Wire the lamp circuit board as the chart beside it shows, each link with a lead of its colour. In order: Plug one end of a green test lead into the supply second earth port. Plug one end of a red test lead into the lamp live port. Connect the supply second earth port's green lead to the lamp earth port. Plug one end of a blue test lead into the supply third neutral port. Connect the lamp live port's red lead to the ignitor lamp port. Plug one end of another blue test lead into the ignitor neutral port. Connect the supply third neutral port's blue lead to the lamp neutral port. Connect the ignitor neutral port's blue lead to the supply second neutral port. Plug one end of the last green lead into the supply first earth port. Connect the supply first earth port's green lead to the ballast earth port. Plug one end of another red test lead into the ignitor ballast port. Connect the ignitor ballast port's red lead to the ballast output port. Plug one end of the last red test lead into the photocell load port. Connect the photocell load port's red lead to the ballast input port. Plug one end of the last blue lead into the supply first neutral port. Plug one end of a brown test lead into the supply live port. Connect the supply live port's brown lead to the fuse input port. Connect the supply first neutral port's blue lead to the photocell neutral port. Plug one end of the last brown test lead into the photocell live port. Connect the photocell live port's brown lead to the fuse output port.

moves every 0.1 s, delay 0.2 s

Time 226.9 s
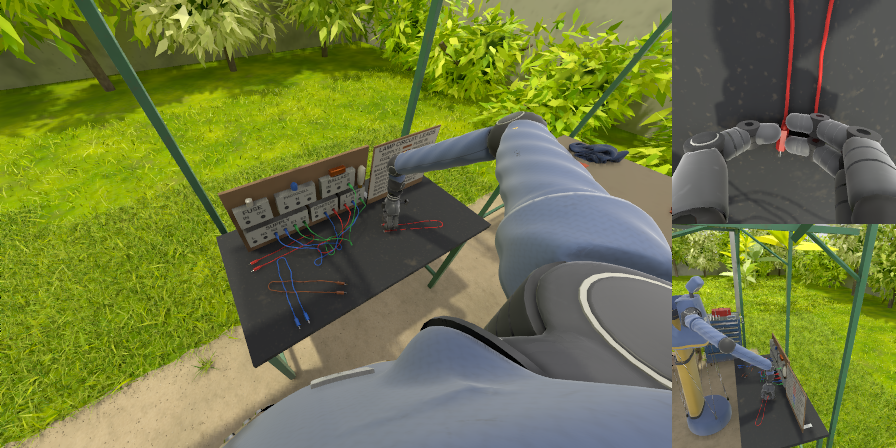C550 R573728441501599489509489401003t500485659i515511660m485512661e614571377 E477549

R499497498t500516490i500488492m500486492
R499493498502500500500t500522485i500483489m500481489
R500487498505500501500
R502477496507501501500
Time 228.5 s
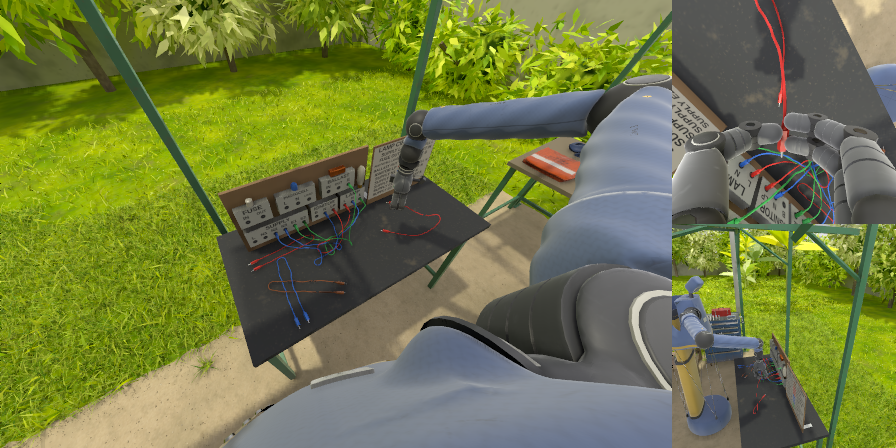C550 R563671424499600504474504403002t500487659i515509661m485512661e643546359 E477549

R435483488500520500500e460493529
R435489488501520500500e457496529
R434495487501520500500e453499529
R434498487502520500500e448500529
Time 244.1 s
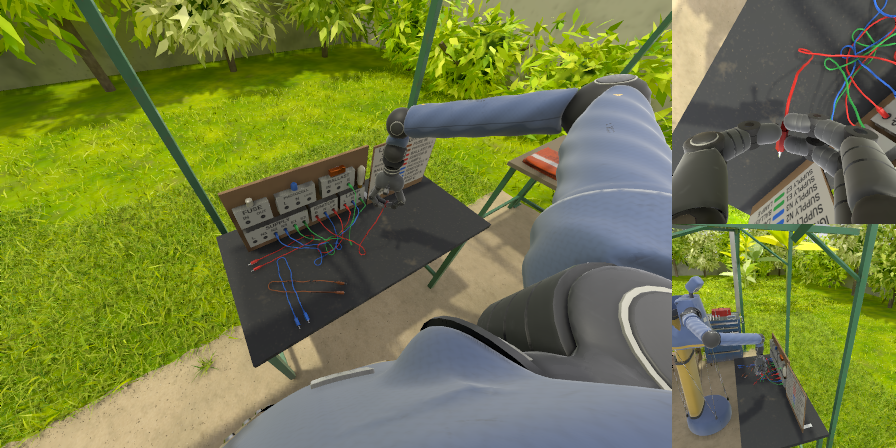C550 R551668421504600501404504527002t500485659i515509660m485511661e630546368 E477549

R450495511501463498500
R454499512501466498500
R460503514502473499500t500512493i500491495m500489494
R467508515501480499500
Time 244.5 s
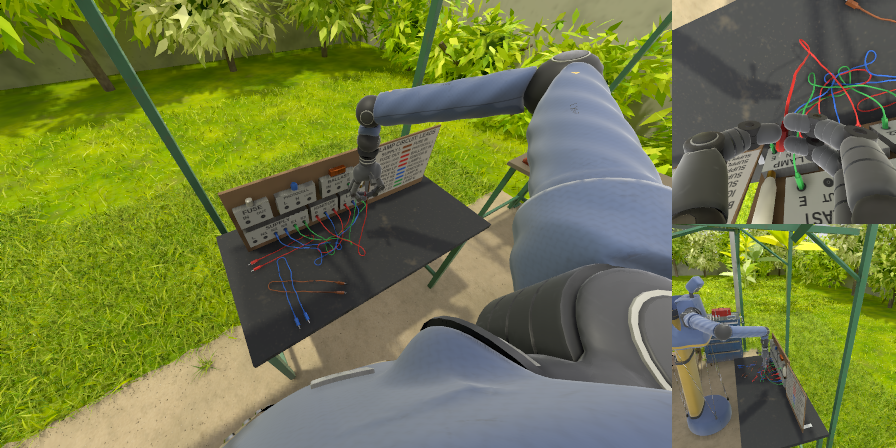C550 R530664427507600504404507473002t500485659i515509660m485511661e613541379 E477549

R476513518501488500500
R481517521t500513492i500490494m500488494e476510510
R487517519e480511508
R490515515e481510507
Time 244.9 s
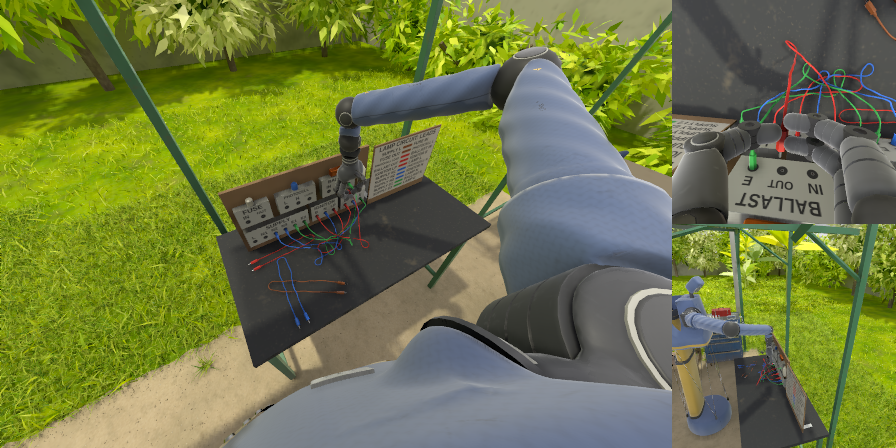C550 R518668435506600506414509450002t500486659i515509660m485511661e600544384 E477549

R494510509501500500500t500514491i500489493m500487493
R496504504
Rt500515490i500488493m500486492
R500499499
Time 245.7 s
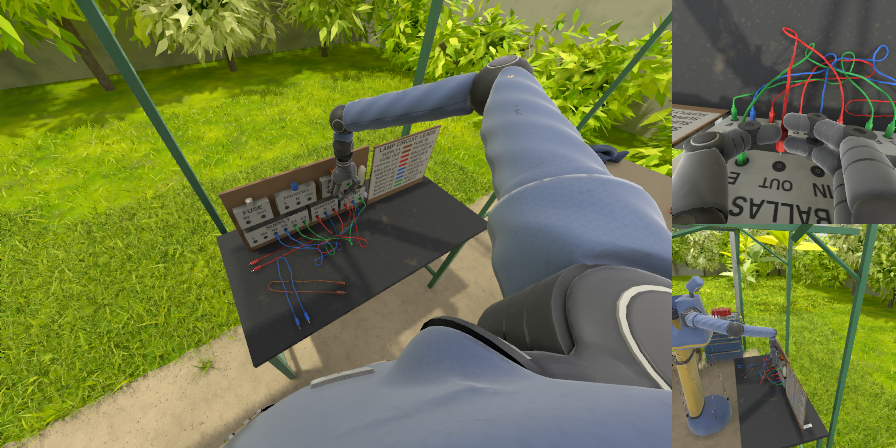C550 R514675441506600507414509449002t500486659i515508660m485511661e595546386 E477549

Rt500518488i500486491m500484490
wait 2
R498498501t500519487i500485491m500483490
R497498503
R496499505t500520486i500484490m500482489
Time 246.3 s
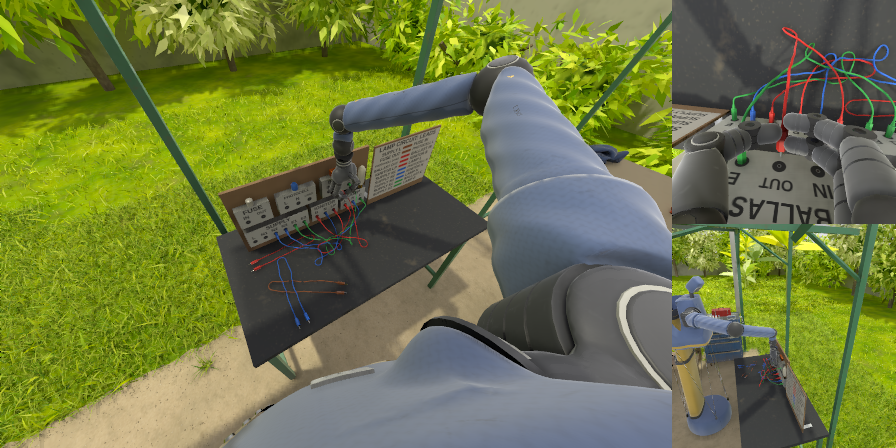C550 R514675441506600507414509449001t500486659i515508660m485511661e595546386 E477549

R495499505
R495498505
R496498504t500521485i500483489m500481488
R497498504
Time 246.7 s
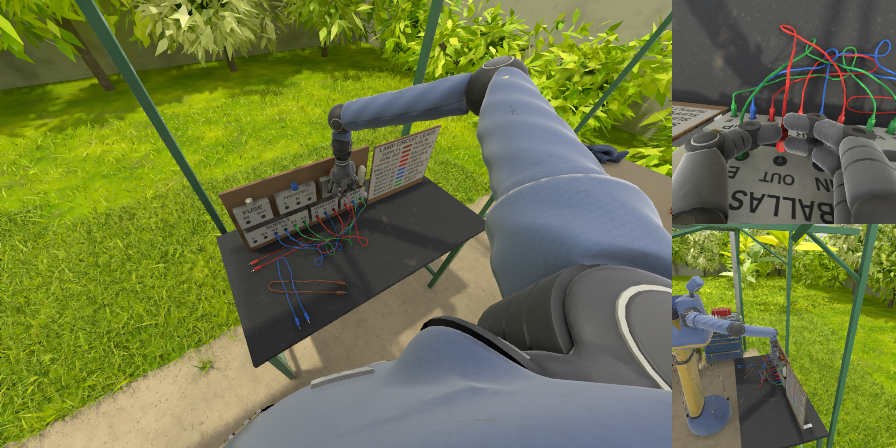C550 R513675444506600507414509449001t500486659i515508660m485511661e592547387 E477549

R497497503
R497497501
hold
hold
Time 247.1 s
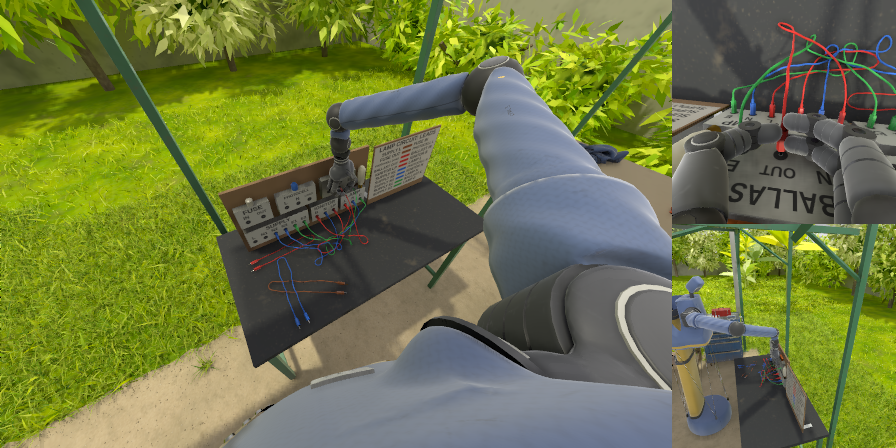C550 R512675446506600506414509449001t500486659i515508660m485511661e591547387 E477549

hold
R497497502
R496496505
R495496507
R494496507
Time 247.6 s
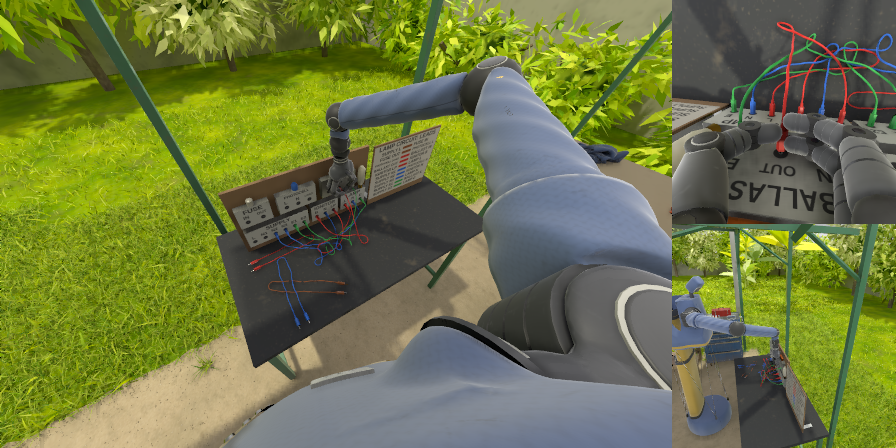C550 R511675447506600506414509449001t500486659i515508660m485511661e589547388 E477549

R495496505
R496496503
R497497501t500522484i500482488m500480487
R499498499
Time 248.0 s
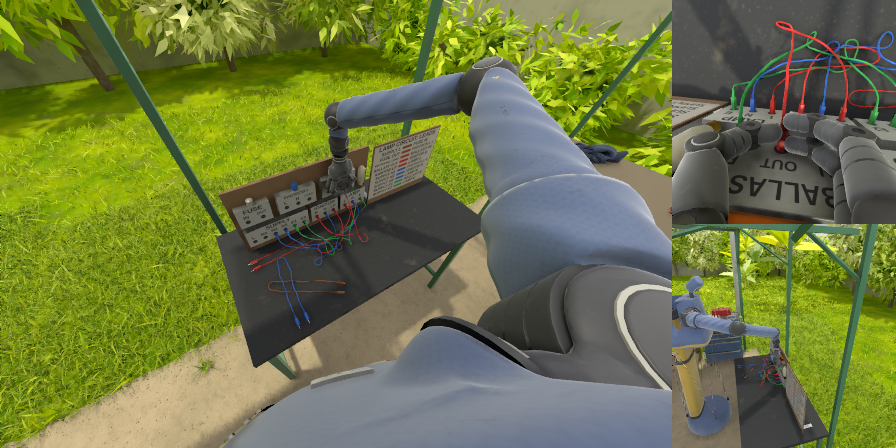C550 R511675448506600506414509449001t500486659i515508660m485511661e588547388 E477549

hold
hold
R499498498t500522485i500483489m500480488
Rt500515489i500490492m500487491
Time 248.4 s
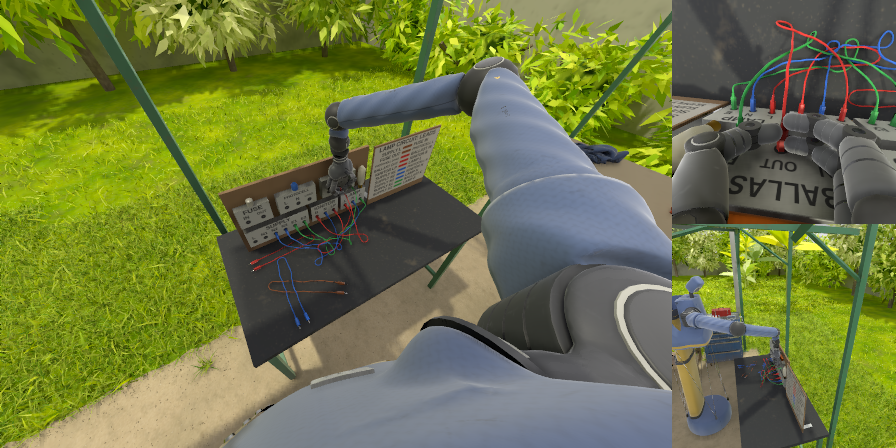C550 R511675448506600507414509449001t500486659i515508660m485511661e589547388 E477549

Rt500501497i500504497m500501496
R500498498t500491499i500513499m500510499
Rt500489500i500515500m500512500
Rt500489501m500511501
Rt500495501i500505501m500505501
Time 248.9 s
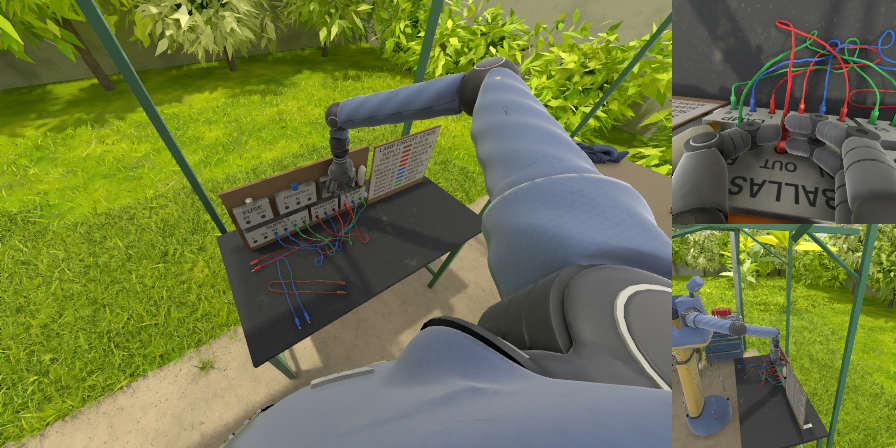C550 R511675448506600507414509449010t500482658i515515659m485516659e589547388 E477549

Rt500499500m500501500
Rt500501500
hold
hold
hold
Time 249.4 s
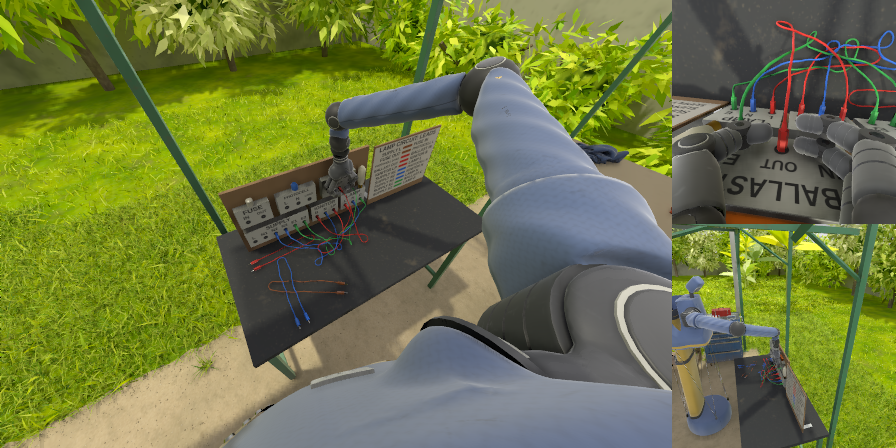C550 R511675448506600507414509449025t500476658i515523660m485523660e590547388 E477549

R501492496
R503485491
R508479483e515488495
R513478474
R512480468
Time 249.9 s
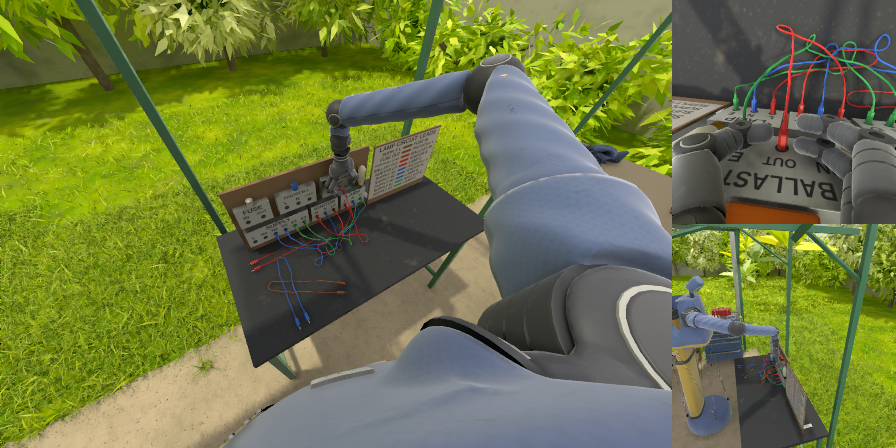C550 R513671444506600507414509449025t500476658i515523660m485523660e593544386 E477549

R505485465
R487490464499499500500
R470494462498499500500e488498504
R455498462498499500500e474501509
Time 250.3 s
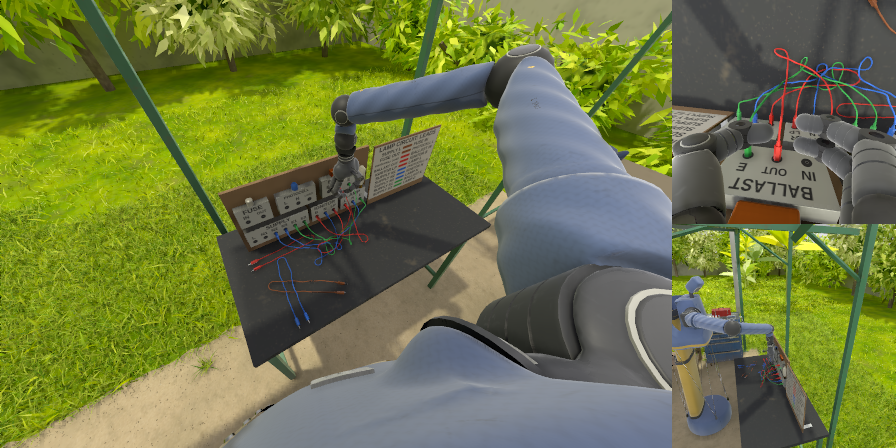C550 R514664431506600507414509449025t500476658i515523660m485523660e600541384 E477549

R447500463498499501500e466505511
R445504464498499501500e460508512
R446509465498499501500e458509511
R447514465e456512510
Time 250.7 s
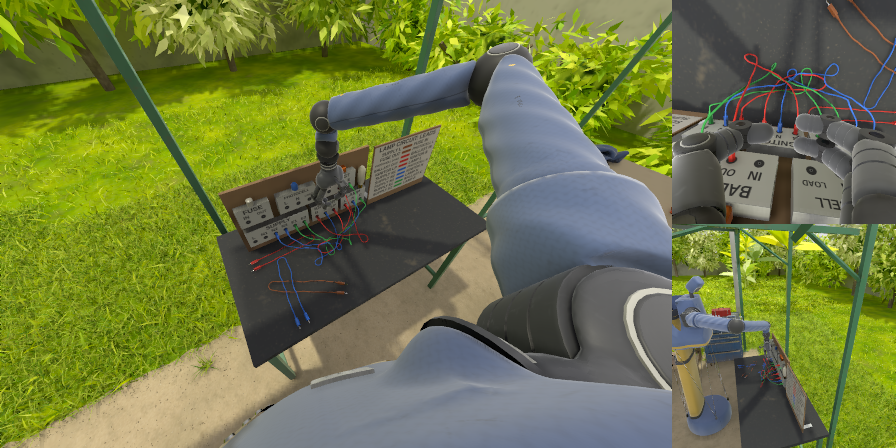C550 R494665417505600505415507448025t500476658i515523660m485523660e588542388 E477549

R448520466499499501500e457517509
R449522467499499502500e456519506
R449525467e454522505
R450528467499499501500e453525504
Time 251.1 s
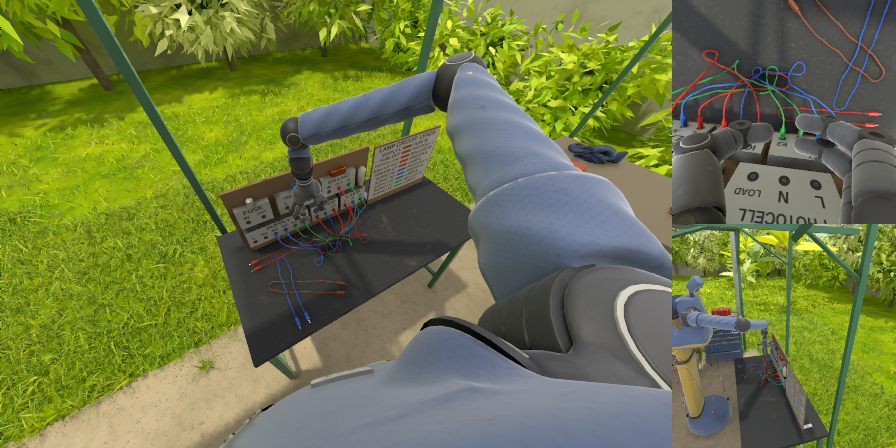C550 R472674404504600504416505447025t500476658i515523660m485523660e568548392 E477549

R449524469499499502500e453523502
R450527467499499502500e455526499
R451527467499499501500e452526497
R451526468499499501500e453523495
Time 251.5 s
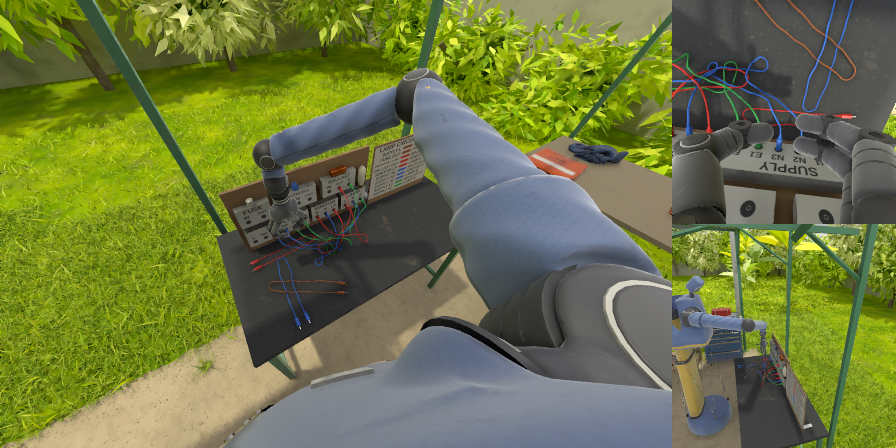C550 R452685391502600502416503446025t500476658i515523660m485523660e548557393 E477549

R450528469499499502500
R451522477
R452521485
R459516500500499501500
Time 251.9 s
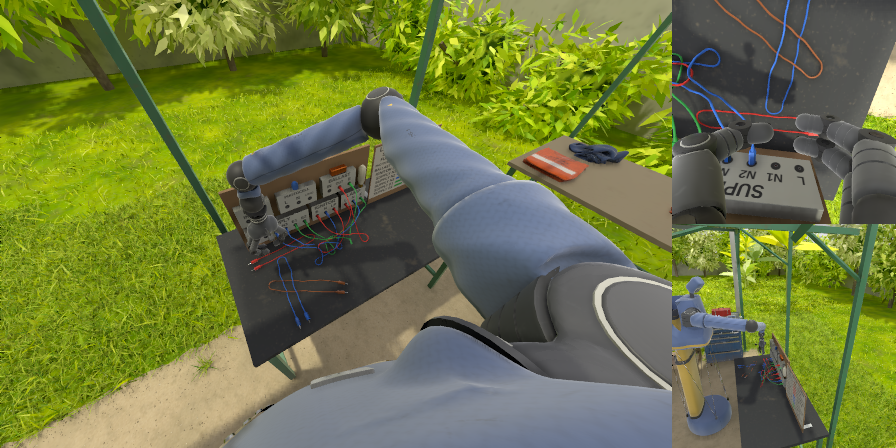C550 R431695380501600501417501444025t500476658i515523660m485523660e527565390 E477549

R465510512e470507491
R476504519500500501500
R484500519
R492499513
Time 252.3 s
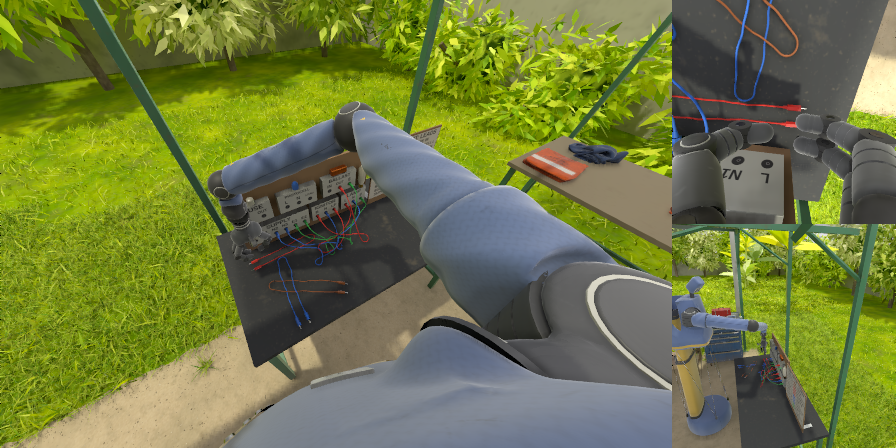C550 R417701383501600500417500444024t500476658i515523660m485523660e514569387 E477549

R495498507
hold
hold
R499499499
